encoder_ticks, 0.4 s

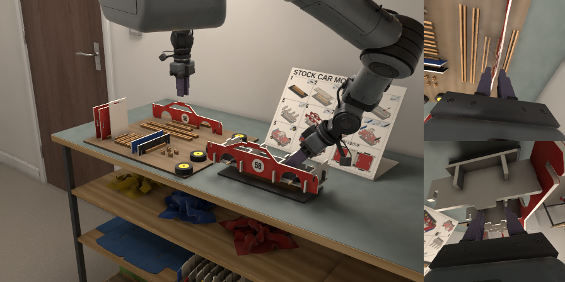R joints 58 20 -102 70 -42 17 23, 403 17 93, -26 59 -76, -91 -40 0, 46. L joints 79 76 -124 70 -47 11 23, 346 655 147, 0 0 -100, 92 40 0, 18. Torso joints 750. Base. Camera -360 -893 610, 44 82 -37, 88 -47 0
2710,2272,891,2842,1567,2243,2313,46,2952,2917,638,2848,1514,2176,2309,18,750,0,0,2048

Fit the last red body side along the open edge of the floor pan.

2706,2269,888,2838,1569,2238,2313,46,2903,2877,634,2772,1557,2220,2305,18,749,0,0,2048
